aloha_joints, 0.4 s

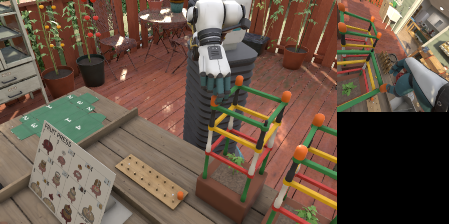R joints 73 17 63 8 -97 3, 651 -394 493, 5 3 -100, 97 -22 4, 32, tips 15 23 124, 24 71 125, 7 71 125, -10 40 66, -22 39 60. Torso joints 399. Base. Camera 1168 -711 869, -76 25 -59, 31 95 0
[1.279, 0.303, 1.096, 0.145, -1.685, 0.048, 0.34, 0.015, 0.023, 0.124, 0.024, 0.071, 0.125, 0.007, 0.071, 0.125, -0.010, 0.040, 0.066, -0.022, 0.039, 0.060, 0.399, 0.000, 0.000, 0.000]

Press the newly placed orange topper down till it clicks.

[1.275, 0.299, 1.147, 0.139, -1.730, 0.053, 0.42, 0.014, 0.016, 0.126, 0.024, 0.071, 0.126, 0.007, 0.071, 0.125, -0.010, 0.040, 0.066, -0.021, 0.039, 0.059, 0.399, 0.000, 0.000, 0.000]
